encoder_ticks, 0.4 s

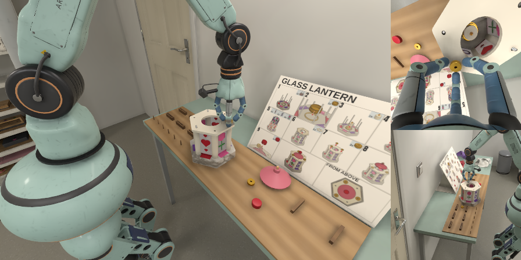R joints 20 23 113 4 37 -67, 407 -156 175, 0 0 -100, 73 69 0, 30, tips 0 -24 147, 20 12 147, -20 12 147. Torso joints 285. Base. Camera 28 -536 513, 44 69 -58, 81 -58 -7
2281,2308,3336,2096,2471,1285,30,0,-24,147,20,12,147,-20,12,147,285,0,0,2048

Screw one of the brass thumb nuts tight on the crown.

2281,2309,3335,2098,2472,651,31,0,-24,147,20,12,147,-20,12,147,285,0,0,2048
